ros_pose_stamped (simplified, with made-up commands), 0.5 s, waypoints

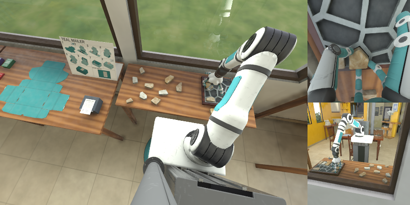R 583 -167 42, 0 0 -100, -55 83 0, 51, tips 0 -34 146, 110 -36 130, 20 27 146, -20 27 146, -112 -36 129. Base. Camera 1 196 894, 38 7 -92, 17 -98 0
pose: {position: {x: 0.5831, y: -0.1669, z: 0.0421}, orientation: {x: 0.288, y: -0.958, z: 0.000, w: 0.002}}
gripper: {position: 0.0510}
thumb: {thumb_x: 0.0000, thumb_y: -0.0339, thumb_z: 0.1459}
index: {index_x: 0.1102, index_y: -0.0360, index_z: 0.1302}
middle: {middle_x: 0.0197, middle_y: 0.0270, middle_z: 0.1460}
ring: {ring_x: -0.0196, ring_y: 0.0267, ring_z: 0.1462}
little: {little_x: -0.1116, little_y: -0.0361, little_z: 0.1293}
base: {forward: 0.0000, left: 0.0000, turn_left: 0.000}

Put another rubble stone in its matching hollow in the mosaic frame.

pose: {position: {x: 0.5827, y: -0.1670, z: 0.0378}, orientation: {x: 0.288, y: -0.958, z: 0.000, w: 0.001}}
gripper: {position: 0.0368}
thumb: {thumb_x: 0.0000, thumb_y: -0.0304, thumb_z: 0.1444}
index: {index_x: 0.1107, index_y: -0.0366, index_z: 0.1302}
middle: {middle_x: 0.0172, middle_y: 0.0235, middle_z: 0.1450}
ring: {ring_x: -0.0171, ring_y: 0.0227, ring_z: 0.1452}
little: {little_x: -0.1118, little_y: -0.0361, little_z: 0.1290}
base: {forward: 0.0000, left: 0.0001, turn_left: 0.000}
